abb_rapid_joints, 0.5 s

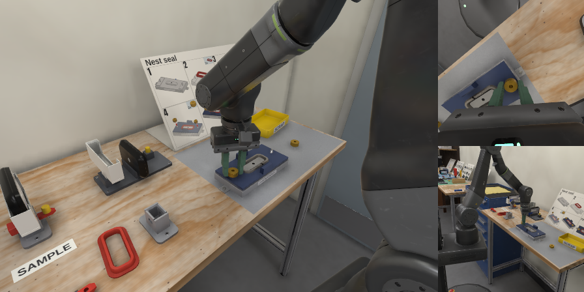R joints -14 28 103 0 48 -150, 462 33 50, 0 0 -100, 27 96 0, 29. Torso joints 449. Base. Camera 42 321 440, 73 -43 -53, -49 -87 2
MoveAbsJ [-14.1,28.4,103.3,0.0,48.0,-150.5], vmax, fine, tool0;
g_MoveTo 29.0;
Set_torso [448.9];
Set_base [0.0,0.0,0.0];

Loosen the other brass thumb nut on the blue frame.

MoveAbsJ [-14.0,28.3,102.9,0.3,48.9,-127.8], vmax, fine, tool0;
g_MoveTo 34.0;
